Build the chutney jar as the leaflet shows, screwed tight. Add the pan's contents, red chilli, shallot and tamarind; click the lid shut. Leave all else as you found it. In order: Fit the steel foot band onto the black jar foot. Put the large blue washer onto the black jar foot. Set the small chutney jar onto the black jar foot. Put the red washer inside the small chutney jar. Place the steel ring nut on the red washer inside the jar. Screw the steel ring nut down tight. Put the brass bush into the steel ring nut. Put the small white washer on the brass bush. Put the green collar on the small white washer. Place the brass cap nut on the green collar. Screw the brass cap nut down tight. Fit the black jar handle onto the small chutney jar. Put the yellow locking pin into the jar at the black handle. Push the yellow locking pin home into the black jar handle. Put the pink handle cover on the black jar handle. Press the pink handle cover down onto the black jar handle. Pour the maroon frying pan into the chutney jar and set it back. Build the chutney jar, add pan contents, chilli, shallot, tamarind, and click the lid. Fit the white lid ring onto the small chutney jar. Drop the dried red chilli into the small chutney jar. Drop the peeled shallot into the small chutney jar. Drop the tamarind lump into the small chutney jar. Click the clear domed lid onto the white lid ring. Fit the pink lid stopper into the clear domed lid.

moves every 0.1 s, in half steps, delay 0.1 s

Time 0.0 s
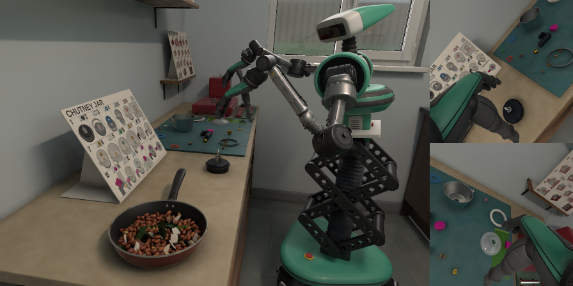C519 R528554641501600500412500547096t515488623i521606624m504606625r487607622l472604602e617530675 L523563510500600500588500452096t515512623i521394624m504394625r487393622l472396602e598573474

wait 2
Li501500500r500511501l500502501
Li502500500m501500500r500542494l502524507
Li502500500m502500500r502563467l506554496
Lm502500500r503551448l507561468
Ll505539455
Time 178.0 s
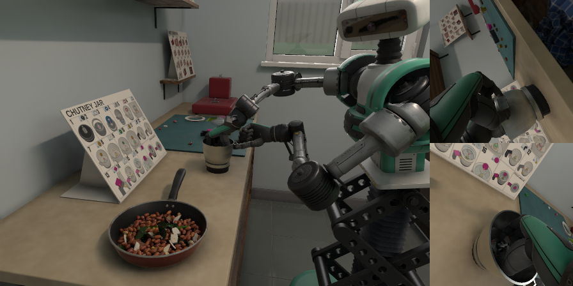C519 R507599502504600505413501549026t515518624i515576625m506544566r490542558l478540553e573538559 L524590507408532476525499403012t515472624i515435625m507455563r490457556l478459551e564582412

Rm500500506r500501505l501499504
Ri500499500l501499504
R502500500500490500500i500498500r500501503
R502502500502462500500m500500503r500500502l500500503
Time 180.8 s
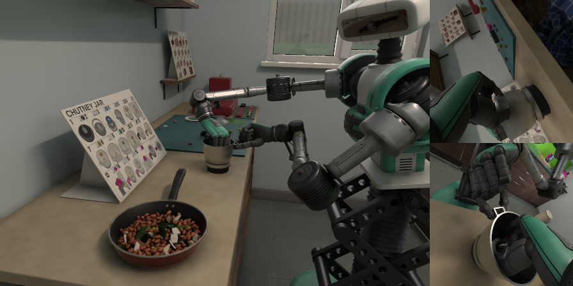C519 R507599502495600493579500438027t515518624i515576625m506544574r490540566l479539560e565541541 L525589507408532476526499403012t515472624i515435625m507455563r490457556l478459551e564582412

Ri500495500
Rt500504500i500495500
R500500500t500504499i500495499
Rt501518496i502481495m500500498r500500498l500500498
Rt502526492i504474491m500500497r500500497l501500497
Rm500500497r500500497
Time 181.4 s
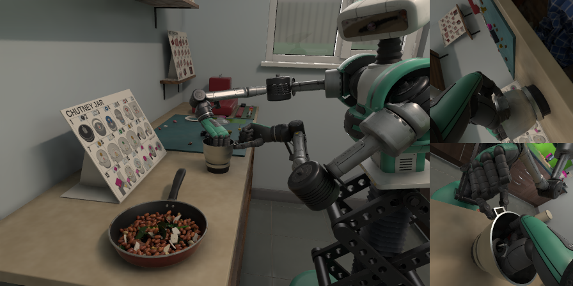C519 R507599502495600493579500438019t515523624i515570625m506544574r490540566l479539559e565541541 L525589507408532476526499403012t515472624i515435625m507455563r490457556l478459551e564582412

Rt503528491i505472490m500500497r500500497l501501497
Rt503531489i504469488m500500497r500500497
Rt504535487i504465485m500500497r500500497l500500498
Rt505536486i498465484m500500497r500500497l500500498
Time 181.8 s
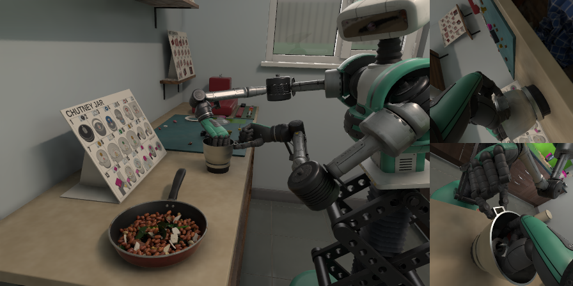C519 R507599502495600493579500438017t515524624i523568625m506544569r490540561l479540555e565541541 L525589507408532476526499403012t515472624i515435625m507455563r490457556l478459551e564582412

Rt508536486m500500497l500500498
Rt510535486m500500497r500501497l500501498
hold
Ri504468485m500500497l500501498
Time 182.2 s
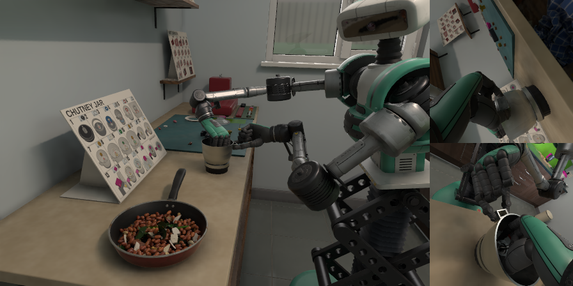C519 R508599503496600494579500438015t512525624i517566625m506544566r491540558l479540553e566541542 L524590506409532475526499404012t515472624i515435625m507455563r490457556l478459551e564582412

Rm500501498r499501499
R498498494500504500500
R498496494500510500500e503492508
R500496494498516502500i505468486r500502499l500501500
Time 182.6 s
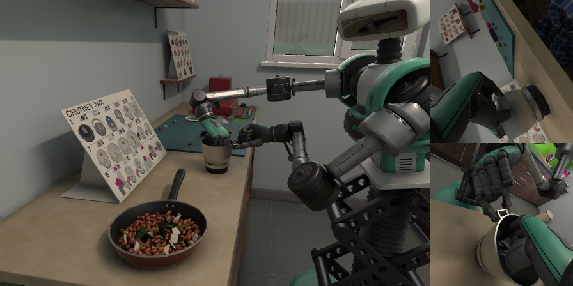C519 R508599503496600494579500438015t514525624i516566625m506545563r490541557l478541551e566541542 L524590506409532475526499404012t515472624i515436625m507455563r490457556l478459551e564582412

R500496494498522502500
R500498496498524500500
R498498496498520500500
R498498494498516500500
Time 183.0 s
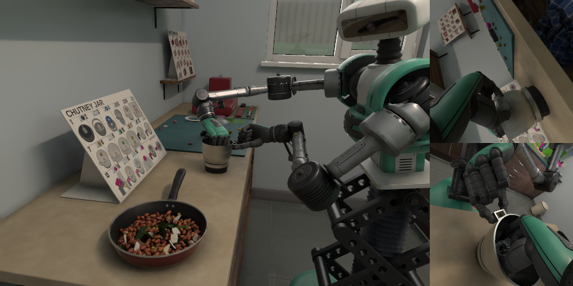C519 R508599503495600495570500429014t515526624i515566625m506545563r490543556l478542551e567541547 L524590506409532475526499403012t514473624i515436625m507455563r490457556l478459551e564582412

Rt496521490i505474487
Rt496513494 Lt503463484
Rt496514494
Rt496516493i505475487
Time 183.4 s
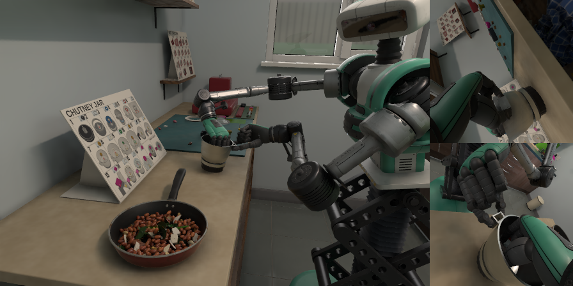C519 R508599502495600495565499424000t524548618i517553622m506545562r490543556l478542551e568541549 L523590506409532475526499404012t517473624i515436625m507455563r490457556l478459551e564582412

R500498500500500500500t496517492i505474486
hold
Rt496518490i506472484
hold
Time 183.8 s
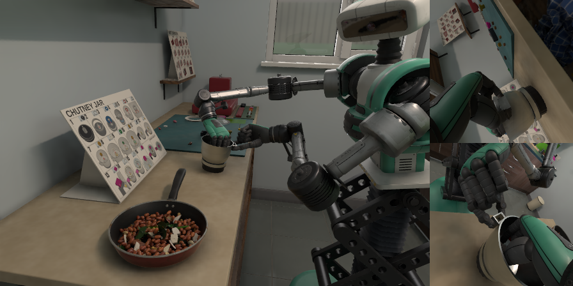C519 R509599503495600495566499425000t524549618i517552623m506545563r490543556l478542551e569542549 L523590506409532475526499403012t517473624i515436625m507455563r490457556l478459551e564582412

Rt497518491
Rt496513494i505478488m500500501r500500501l501499501 Lt502464484
R492496497500502502500t493494502i501497498m500499505r500498504
Rt491473505i498518503m500499509r500498508l501497506
R492496497t491468505i498524503m500499509r500498508l500498504
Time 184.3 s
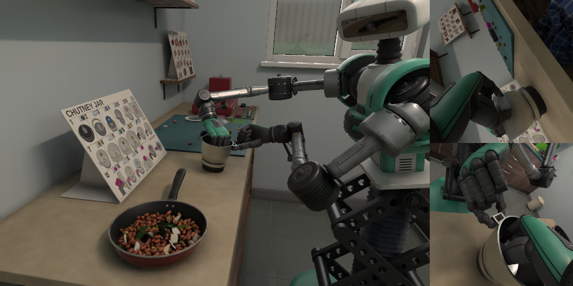C519 R508599502496600495565499424000t525548619i517553623m506545564r490542557l479541552e568541549 L523590506409532475526499403012t516473624i515436625m507455563r490457556l478459551e564582412

Rt491470504i497525502m500500508l500499503
Rt489472503i499514501m500500505l500500502
Rt492486500i499508500m499500504r500500502
R500502500500500500500t497494500r500500501l500500502
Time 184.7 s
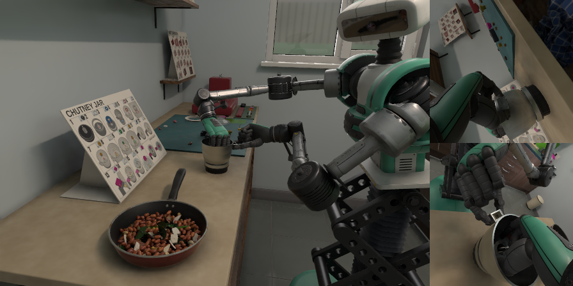C519 R507599502494600495565500424029t516517624i515577626m507544573r490540565l478539556e568541548 L524590506408532475526500403012t514472624i515436625m507455563r490457556l478459551e564582412

Rt499499500i500500499m499500502l500500502
Rt502506500i501497499m500499500
Rt503518499i502486498m501499497r500500498l501500500
Rt504530494i503475494r500500497l501500497
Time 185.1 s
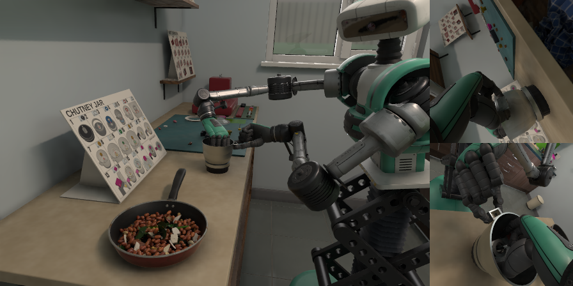C519 R507599502494600495565500424033t513512624i515578625m506544576r490540566l478539559e568541548 L524590507408532476526500403012t514472624i515436625m507455563r490457556l478459551e564582412

Rt504536489i504467489m500500497r500500497
Rt501496500i499507501m500500501r500500502l500500502
Rt501494501i498509502r500500502l500500502
Rt501493501i498510501m500500502r500500502
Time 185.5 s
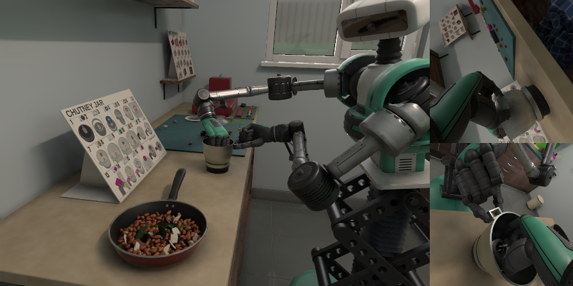C519 R507599502494600495565500424018t514523624i516569624m506544573r490540564l479539557e568541548 L525590507408532476525500403012t514472624i515436625m507455563r490457556l478459551e564582412

R500500498500494502500t501495501m500500502l500500501
R496498500500484502500t500499500i500500499
R496496500500476502500t500502500i501498500
R498498500500474502500
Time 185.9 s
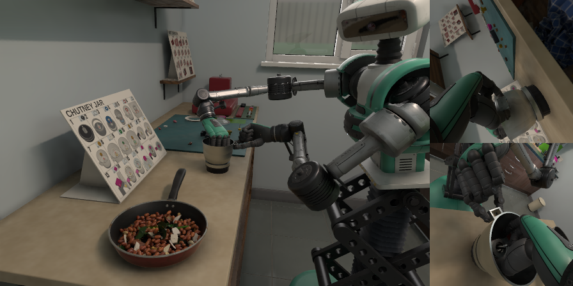C519 R507599502494600495569500428029t515516625i514578625m506544575r490540566l479539559e567541546 L524590507408532476525500403012t514472624i515436625m507455563r490457556l478459551e564582412

R500498500500480500500m500500499
R500498500500490500500
hold
hold
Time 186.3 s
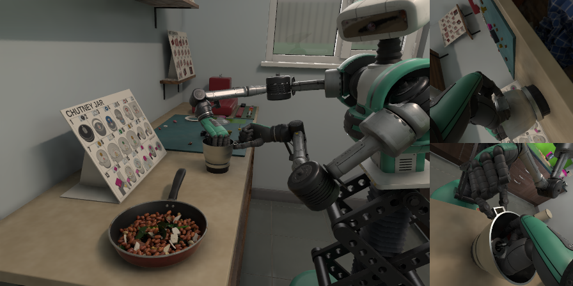C519 R507599502494600494578500438026t515518625i515576625m506544574r490540566l479539560e565541542 L524590507408532476525500403012t514472624i515436625m507455563r490457556l478459551e564582412

R502502500
hold
R502502500
hold
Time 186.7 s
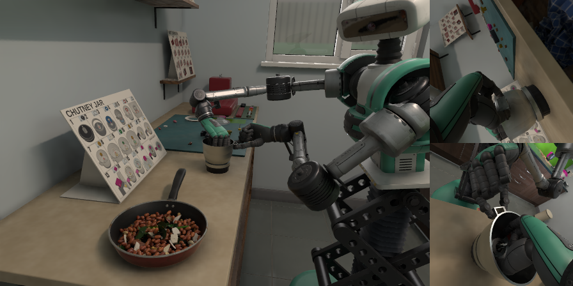C519 R507599502494600494579501438026t515518625i515576625m506543574r490540566l479539560e565541542 L524590507408532476525500403012t514472624i515436625m507455563r490457556l478459551e564582412

hold
Rt500503500i500497500
Rt500505500i500495500
Rt500505500
Rt500505500i500495500
Rt500502500i500495500
